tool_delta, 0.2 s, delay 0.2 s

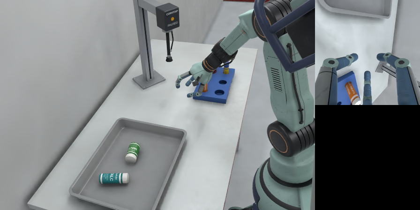R 56 786 1081, -58 79 20, -43 -51 75, 52, tips 0 -34 147, 30 17 147, -30 17 146. Camera 950, -5 63 78, 100 8 0

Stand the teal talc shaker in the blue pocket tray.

R591460535505514503501t500500500i500500500m500500500
